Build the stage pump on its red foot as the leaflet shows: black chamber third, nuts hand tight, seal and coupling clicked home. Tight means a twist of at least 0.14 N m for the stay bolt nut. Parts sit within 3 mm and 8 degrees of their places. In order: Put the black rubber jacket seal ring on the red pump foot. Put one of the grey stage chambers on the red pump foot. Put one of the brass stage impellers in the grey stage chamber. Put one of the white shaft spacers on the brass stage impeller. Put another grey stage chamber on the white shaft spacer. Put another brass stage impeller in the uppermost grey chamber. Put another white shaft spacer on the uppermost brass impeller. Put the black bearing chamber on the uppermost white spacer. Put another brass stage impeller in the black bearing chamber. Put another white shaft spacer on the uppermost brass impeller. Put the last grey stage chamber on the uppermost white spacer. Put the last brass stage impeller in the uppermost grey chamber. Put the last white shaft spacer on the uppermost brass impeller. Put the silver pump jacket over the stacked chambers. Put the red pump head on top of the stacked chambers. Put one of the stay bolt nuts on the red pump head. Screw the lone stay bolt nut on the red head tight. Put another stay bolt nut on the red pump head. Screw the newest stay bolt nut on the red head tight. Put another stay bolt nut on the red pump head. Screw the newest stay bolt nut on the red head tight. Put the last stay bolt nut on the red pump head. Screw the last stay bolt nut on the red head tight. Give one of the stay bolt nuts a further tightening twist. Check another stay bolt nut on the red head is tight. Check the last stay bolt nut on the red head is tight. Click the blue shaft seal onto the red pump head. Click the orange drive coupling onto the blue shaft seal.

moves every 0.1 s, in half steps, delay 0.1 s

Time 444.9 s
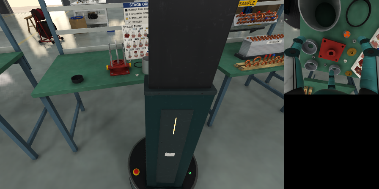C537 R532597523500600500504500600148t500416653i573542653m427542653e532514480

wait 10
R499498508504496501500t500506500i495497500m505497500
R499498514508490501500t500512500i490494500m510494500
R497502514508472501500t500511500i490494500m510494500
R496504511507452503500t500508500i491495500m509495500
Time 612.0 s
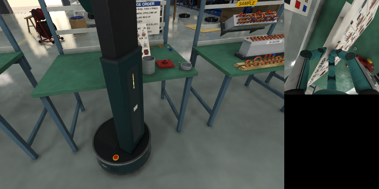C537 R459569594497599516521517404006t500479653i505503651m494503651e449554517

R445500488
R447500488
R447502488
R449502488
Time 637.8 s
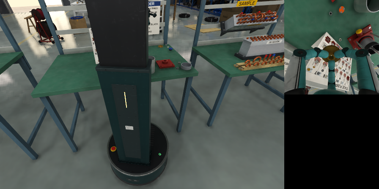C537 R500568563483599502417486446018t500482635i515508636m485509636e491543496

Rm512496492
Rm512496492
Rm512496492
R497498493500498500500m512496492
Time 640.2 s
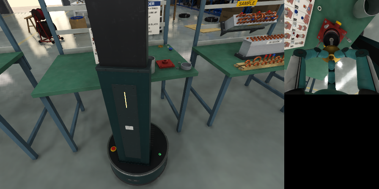C537 R452568514501600500517500401018t500482635i515508636m485509636e482556457

R502512498500492502500m512496492
R502516500500494502500m512496492
R500518500m512496492
R500516500m512496492
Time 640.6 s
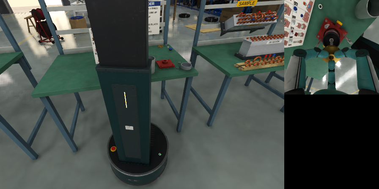C537 R452571514499600500521500402018t500482635i515508636m485509636e483556455

R500510500m512496492
Rm512496492
R500500500m512496492
Rm512496492
Rm512496492
R500506500m512496492
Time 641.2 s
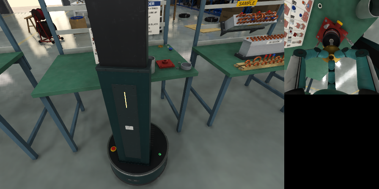C537 R452573514499600500521500402018t500482635i515508636m485509636e485556454

R500522500m512496492
R500542500m512496492
R500562500m512496492
R500566498m512496492
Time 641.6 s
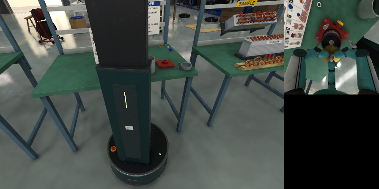C537 R452579514499600500521500402018t500482635i515508636m485509636e486556451

R500552498m512496492
R500534500502500500500m512496492
R500528500m512496492
R500526500m512496492
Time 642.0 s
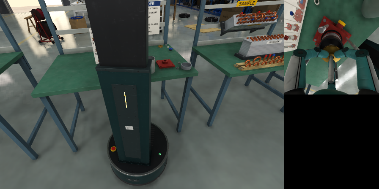C537 R452590514499600500521500402018t500482635i515508636m485509636e490556446

R500514500m512496492
Rm512496492
Rm512496492
Rm512496492
Rt500491503i494496496m507496495
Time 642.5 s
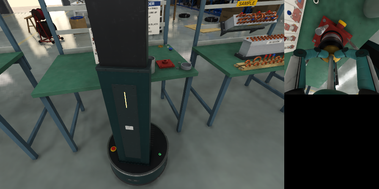C537 R452592514499600500521500402018t500482636i515508636m485509636e491556445

Rt500489503
Rt500489503
Rt500488502
Rt500488502m505497496
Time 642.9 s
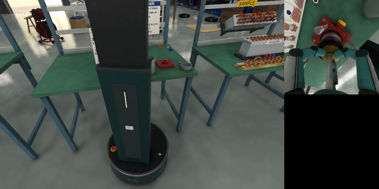C537 R452592514499600500521500402023t500473638i514508635m486508635e491556444

Rt500488502
Rt500488502
Rt500487503
Rt500486502m505497497
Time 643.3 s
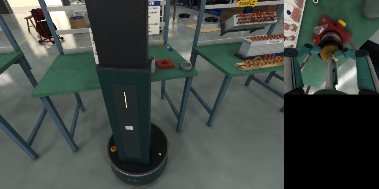C537 R452592513499600500521501402033t500458640i514508635m486508635e491556444

Rt500486502
Rt500486501
hold
hold
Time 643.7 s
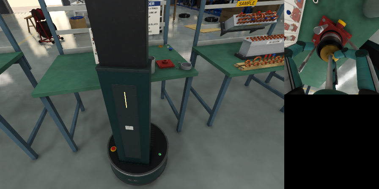C537 R452592513499600500521500402045t500440643i514508635m486508635e491556444

R499500504492500499500
R499502504482500497500
R497504506473500493500
R497504504469500492500
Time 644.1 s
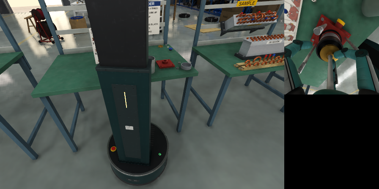C537 R452592513500600494521495402047t500435643i513508635m486508635e489556447

R499502504467500492500
R499502504467500492500
R499500504467500492500t500488500
R499500504467500494500
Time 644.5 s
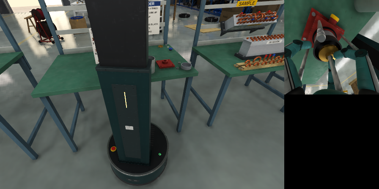C537 R452593512506596471520471406046t500435643i512507635m487507634e482556458

R499502504467498494500t500490500
R499502504467500492500t500492500i497498498
R499500504471500492500t500492499m502498498
R500500502476500496500t500493499i498498498
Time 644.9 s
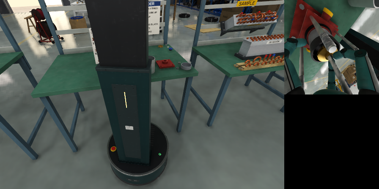C537 R452593512510586449518448416053t500421643i511506634m489507634e477554469

R500500502486500497500t500493499
hold
Rt500494499
Rt500494499
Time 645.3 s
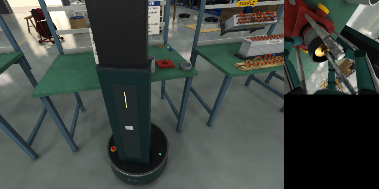C537 R453593511512579440517439423058t500412642i510506633m489506633e476552474

Rt500494499
R500510502t500495499
R500520502t500495498
R500526502t500496498
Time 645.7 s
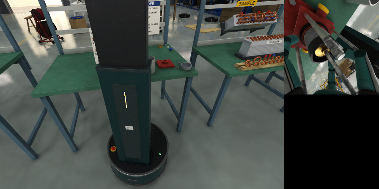C537 R453594511512579440517439423063t500405641i510506633m489506633e476552474

R498526502
hold
R499506504t500494498
hold
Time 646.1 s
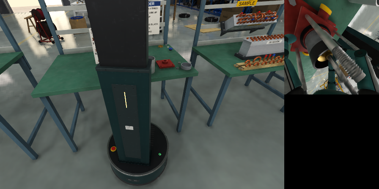C537 R452598511512579440517439423066t500401639i510506632m489506632e476552474

Rt500495498
Rt500496498i506504505m493504505
Rt500495497
Rt500493497i507504505
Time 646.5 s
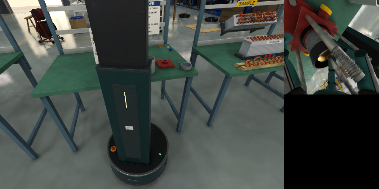C537 R452598511512579440517439422072t500394636i511506632m489507633e476552473

Ri507504504m496502503
R502506498i507504504m499501502
Rt500499499i502501503m502499502
Ri497498501m504498501
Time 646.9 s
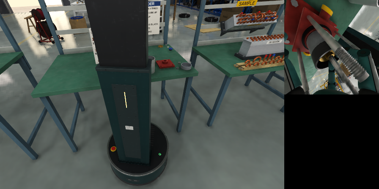C537 R452599512512579440517439422086t500387633i518510636m482510638e476552474

Rm504498501
Ri496498501m503498501
Ri496498501m501499502
Ri497498501m498501503
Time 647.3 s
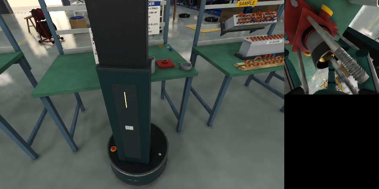C537 R452599512512579440517439423081t500386632i515509637m486508639e476552474

Ri499499502m494503504
hold
R498500498
R498486498i507504504m494503503
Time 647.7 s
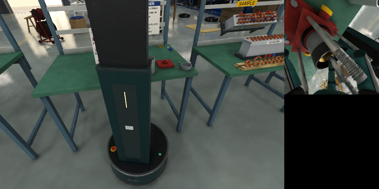C537 R453598512512579440517439423081t500386632i513507639m484509642e476552474

R498468498506500501500m493504503
R500452502524500504500i506503504m497502503
R500444500541500510500t500499499i498499501m503498501
R502434498555500512500t500498499i496498501m504498501
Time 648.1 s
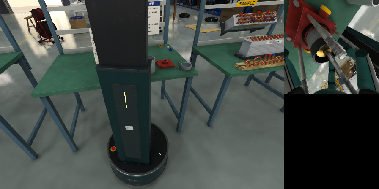C537 R452593512511584446518445418091t500386632i519511643m478513645e477553472

R502422500561500514500i496498501m504498501
R500408500555500512500i496498501m504498501
R500402500545500511500i498499501m503498501
R500422500529500508500i499500502m502499502
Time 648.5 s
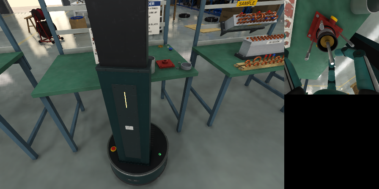C537 R452577513503599485521484403086t500384631i515509645m482510647e481556460

R500450502518500503500i501500502m500500502
R500476502508500501500i501501502m499501502
R500492500i502501502m498501502
Ri502501502m498501502
